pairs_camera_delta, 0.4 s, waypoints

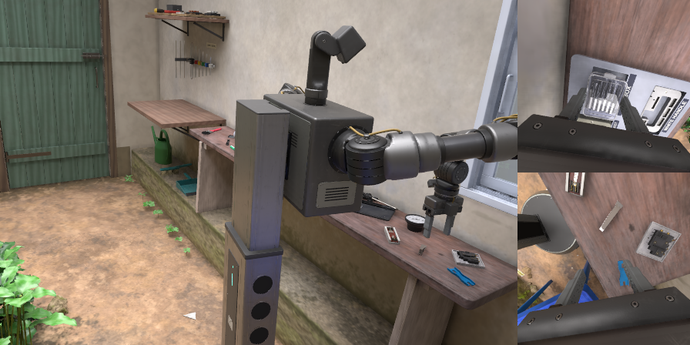R 561 188 1340, -6 94 33, 94 -6 33, 68. L 269 -27 2118, -6 94 34, -85 13 -51, 60. Base. Camera 1516, 6 -94 -33

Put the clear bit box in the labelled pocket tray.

R: position x=+0 y=+0 z=+0 | L: position x=-1 y=+3 z=-1 grip=-6 | base forward=+0 left=+0 turn_left=+0.0
